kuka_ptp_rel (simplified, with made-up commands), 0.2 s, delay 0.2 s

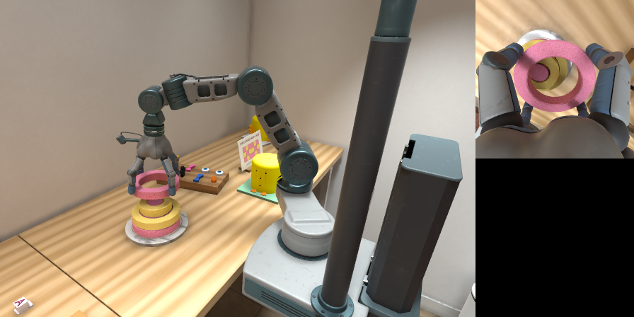R joints 53 -84 24 83 -1 69 129, 538 98 151, 5 4 -100, -12 -99 -5, 147, tips 0 -83 158, 82 0 158, 0 83 158, -83 0 158. Torso joints 585. Base. Camera -122 658 609, 48 -77 -41, -84 -54 3

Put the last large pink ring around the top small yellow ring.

PTP_REL {A1 0.03, A2 -0.94, A3 0.02, A4 1.00, A5 -0.23, A6 -1.10, A7 0.96}
GRIP(143.7)
